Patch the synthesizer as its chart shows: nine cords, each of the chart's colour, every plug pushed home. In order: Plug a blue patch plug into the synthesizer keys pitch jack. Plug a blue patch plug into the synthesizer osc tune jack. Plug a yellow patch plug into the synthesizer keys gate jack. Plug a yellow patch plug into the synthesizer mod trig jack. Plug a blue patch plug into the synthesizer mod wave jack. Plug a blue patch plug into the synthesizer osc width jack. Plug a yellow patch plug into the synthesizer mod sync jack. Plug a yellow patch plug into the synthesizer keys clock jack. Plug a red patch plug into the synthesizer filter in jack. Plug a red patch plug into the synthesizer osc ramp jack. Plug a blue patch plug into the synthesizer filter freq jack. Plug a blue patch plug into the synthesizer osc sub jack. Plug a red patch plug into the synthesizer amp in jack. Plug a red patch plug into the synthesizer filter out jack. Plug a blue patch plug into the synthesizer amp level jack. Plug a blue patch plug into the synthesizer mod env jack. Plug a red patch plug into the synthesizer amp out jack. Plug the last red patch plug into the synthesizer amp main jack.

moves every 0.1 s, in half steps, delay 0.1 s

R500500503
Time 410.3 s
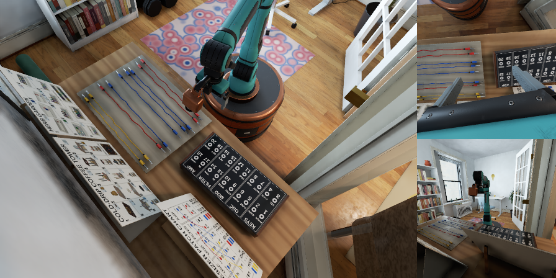C563 R516708394500600500579500439110

B501503500
B505510500
B510521500
B515532500
B519541500
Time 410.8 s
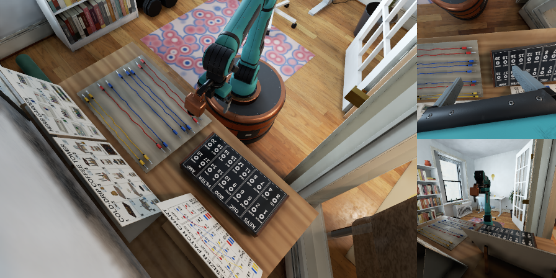C563 R520707386500600500579500439110

B522547500
B524553500
B526558500
B528560500
B528560500
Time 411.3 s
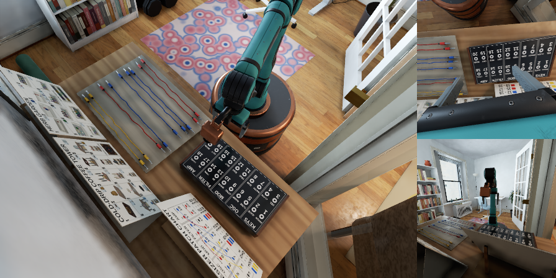C563 R535707357500600500579500439110

B527558500
B525554500
B522548500
B519541500
B515533500
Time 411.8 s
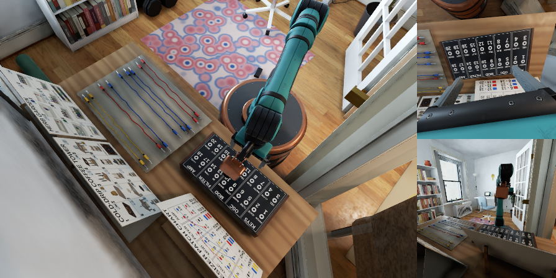C563 R549707332500600500579500439110

B510522500
B506512500
hold
hold
hold
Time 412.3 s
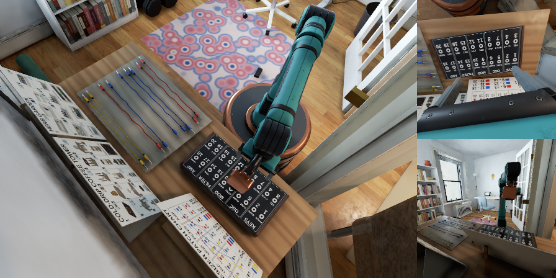C563 R552708325500600500579500439110

hold
E500502
E503519
E508548
E514580
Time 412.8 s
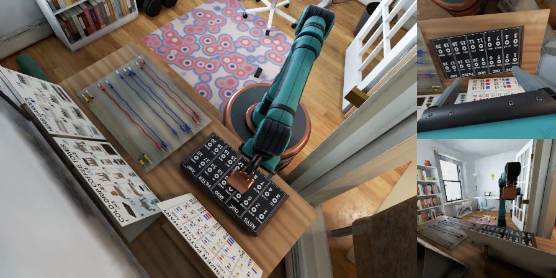C563 R552708324500600500579500439110

E517600
E518602
E514583
hold
hold
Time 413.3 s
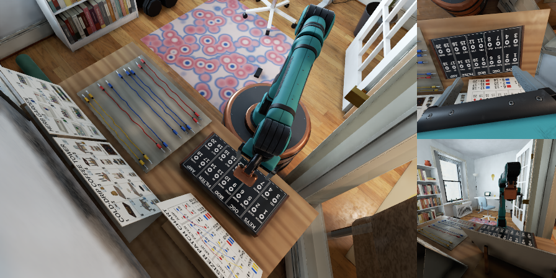C563 R552708325500600500579500439110

hold
hold
hold
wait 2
R491504515499492496492
R479514529500480490471
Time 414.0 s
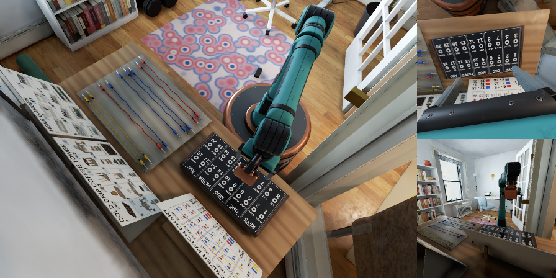C563 R552708325501600500580500440106

R461528554497462482500
R443542576493448476475
R431552591487438471500
R426556599481436469480
R424556601474436469500
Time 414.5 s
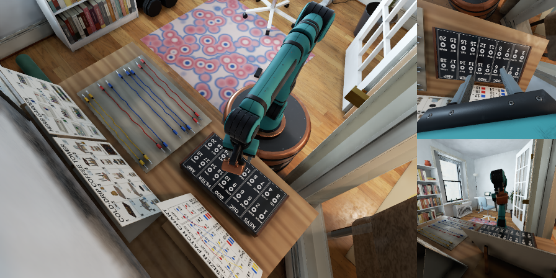C563 R539718341520598497595480476040

R423556604468440471488
R422556604460444475500
R422558605455448478494
R422556603451452482500
R422556602450458487500
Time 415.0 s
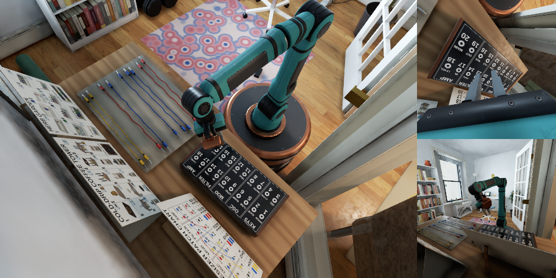C563 R522731364543588481589462526022

R422556602446464492500
R422558602445468497500
R425558599443472502500
R429560593446476504500
R439566584449482506500
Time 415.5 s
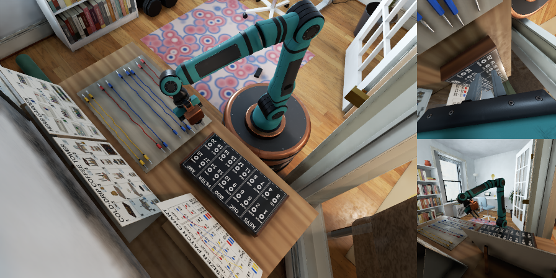C563 R504744386553573457577480560022

R445570574455486506500
R457574558465490502500
R467572543473492497500
R480560528481496497500
R489540517489498498500
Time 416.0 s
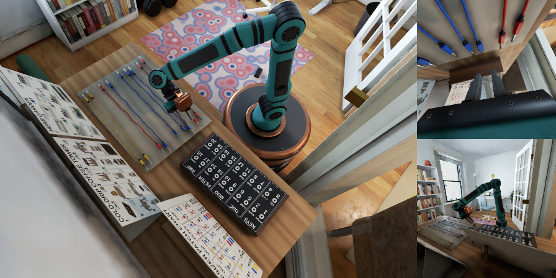C563 R494760399557559442572498569022

R497520509494498500500
hold
hold
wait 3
R504496501
hold
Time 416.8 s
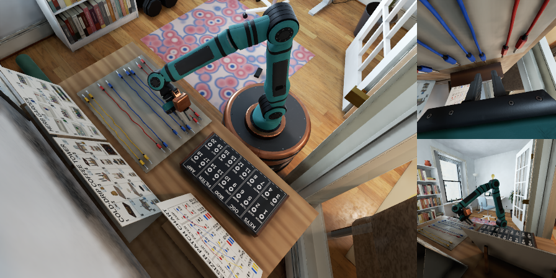C563 R494763400557557441572500570022

hold
R503496500
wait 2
R503508500
R504520499500502500500
R506534497501502501500
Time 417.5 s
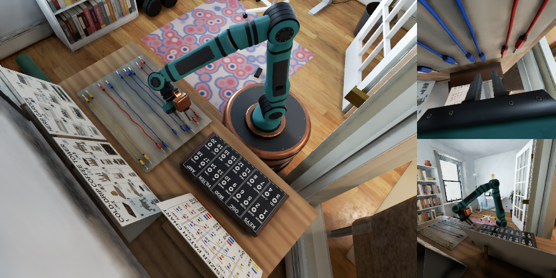C563 R494764400557557441572500570022

R506542497501502501500
R507540498501502501500
R506536500
R503524500
R501516501
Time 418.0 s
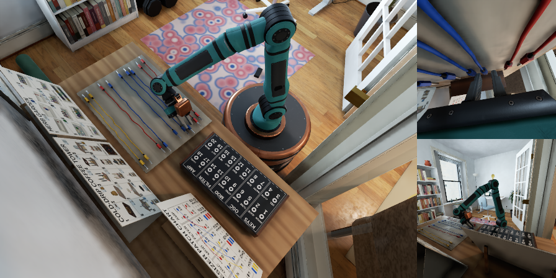C563 R495773399556558441573500569022

R500510500500500500478
hold
hold
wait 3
R503490500
R504476498
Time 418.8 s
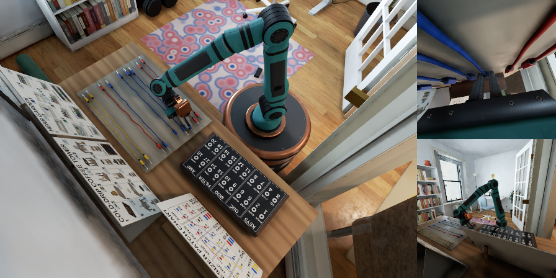C563 R494774399556558441573500569012

R508446494502498504500
R512416487502496510500
R523386472503492517500
R535368458506490523500
R546366442510488524500
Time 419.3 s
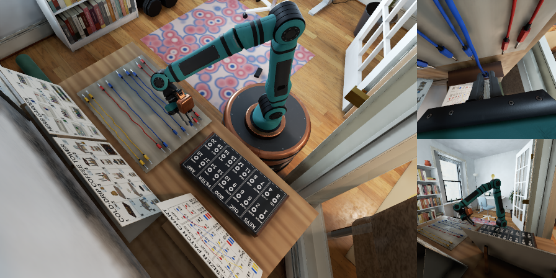C563 R497758396554563444570503571012

R555376430517486520500
R562392414525484515500
R571410405532484512500
R579426395539486509500
R584438390543488509500
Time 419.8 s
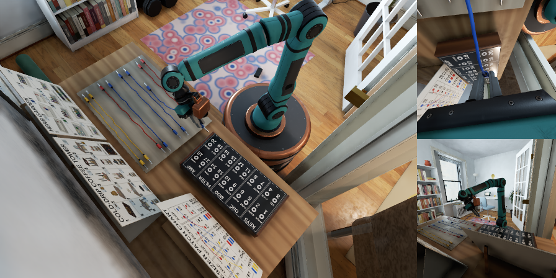C563 R512732376549580466560496580012

R584446386545492513500
R584450385543494518500
R585450386541498522500
R584450387536500526500
R582450389532502526500
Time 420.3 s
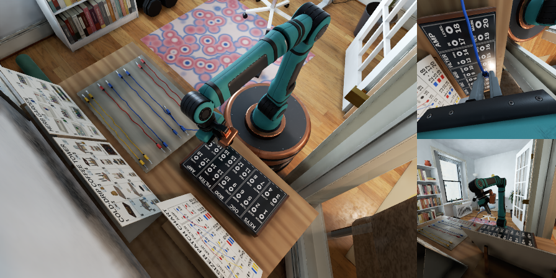C563 R528722353539592496559479578012

R576454396526504528500
R567460408521504527500
R560464422518506524500
R552468431513506521500
R546472437510508520500
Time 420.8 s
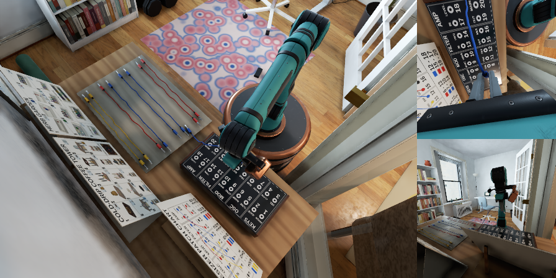C563 R545712330518597514567478571012

R543472441508508520500
R545472443507508521500
R543472442504508521500
R544472439503508523500
R544472440501510523500
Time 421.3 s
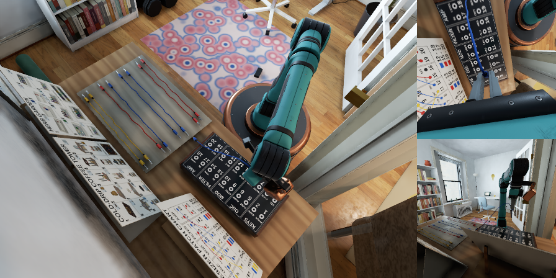C563 R555706316502598519574486566012

R545472441501510523500
R547468435500512524500
R551468428498514527500
R559486419501518531500
R559510417503522532500
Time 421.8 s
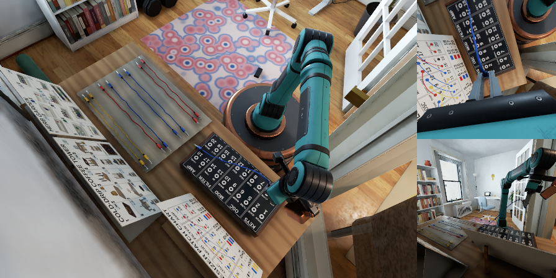C563 R566700300484597520582501557012

R545550439510518527500
R523580468517514518500
R507600493520510510500
R502604501522508506500
R500606504523506504500
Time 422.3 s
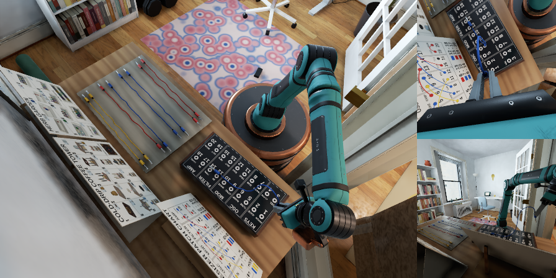C563 R572718291474590534587507549012

R500604504523504504500
R498602504520504504500
R500598504518504505500
R500586504512504502500
R500570504506502501500
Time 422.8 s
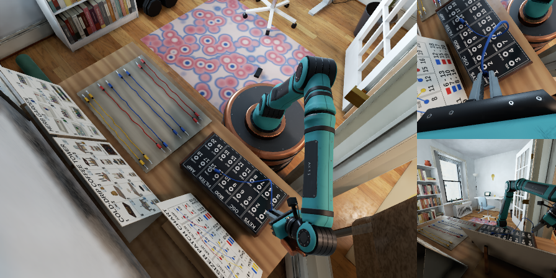C563 R572739291472583548588503547012

R499548502
R499530502500500500500
hold
hold
R501498503
